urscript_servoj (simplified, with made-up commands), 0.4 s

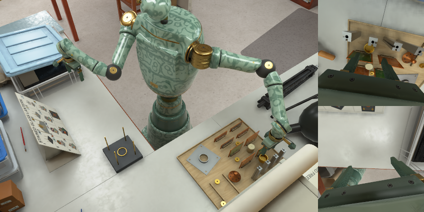R joints 63 -22 59 110 47 155 39, 408 -397 1042, 0 0 -100, 0 -100 0, 110. L joints 100 123 -120 80 -110 76 8, 71 715 915, -1 0 -100, 95 -31 -1, 62. Torso joints 397. Base. Camera 958 755 2142, -48 -42 -77, -64 77 -2
right: servoj([1.1069, -0.3793, 1.0228, 1.9169, 0.8200, 2.7058, 0.6828])
right: rq_move(0)
left: servoj([1.7438, 2.1445, -2.1002, 1.3906, -1.9202, 1.3313, 0.1408])
left: rq_move(110)
set_torso([0.397])
set_base([0.000, 0.000, 0.0000])

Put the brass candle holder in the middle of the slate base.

right: servoj([1.1097, -0.3807, 1.0245, 1.9173, 0.8213, 2.7008, 0.6859])
left: servoj([1.8676, 2.1166, -2.2782, 1.3124, -1.8990, 1.2263, 0.1587])
set_base([0.000, 0.000, -0.0001])
